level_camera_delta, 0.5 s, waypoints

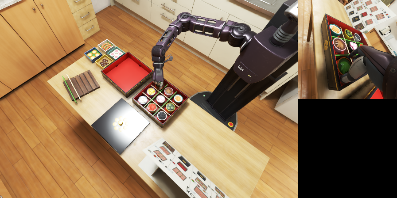R 81 831 541, 0 100 0, 4 0 -100, 41, tips 12 2 105, 13 75 106, 5 38 53, -8 36 47, -18 35 43. Base. Camera 879, 1 89 46, 100 -2 0

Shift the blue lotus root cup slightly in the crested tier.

R500486499499500500503t500499500i500503500m500499509r500498507l501498505 B500500500
